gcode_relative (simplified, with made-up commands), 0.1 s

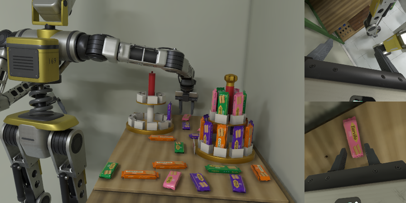R 488 -494 908, 26 2 -97, 8 -100 0, 46. L 211 112 862, -5 -62 -78, -82 47 -32, 110. Base. Camera -1111 -849 1292, 93 32 -20, 33 -94 4

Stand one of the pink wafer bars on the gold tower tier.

T1 G91 G1 X0.0 Y0.0 Z-8.1 A0.0 B0.0 C0.3 S46.3
